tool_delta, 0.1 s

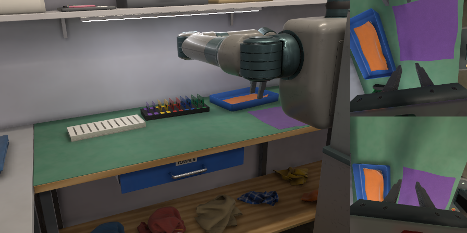R 536 423 1516, -7 98 17, 38 19 -91, 49. L 352 424 1437, -8 98 17, 38 19 -91, 48. Base. Camera 534, -1 34 94, 100 4 0

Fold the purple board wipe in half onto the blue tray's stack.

R505540512485501503503 L505535514485501503503 B500500500
